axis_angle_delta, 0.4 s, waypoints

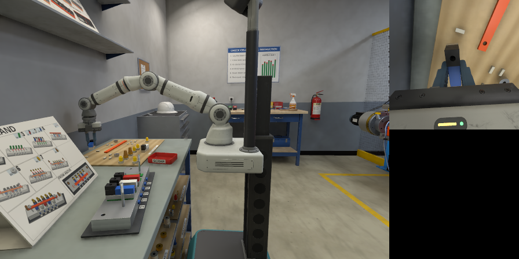R 776 32 75, 0 0 -100, -93 -37 0, 21. Base. Camera 89 1102 347, 9 -98 -18, -100 -9 -2

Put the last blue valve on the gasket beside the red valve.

position: -3.1 3.1 2.1; rotation: 0.01 0.02 1.00 6.1; gripper: 1.0
base: 0.0 0.0 0.0
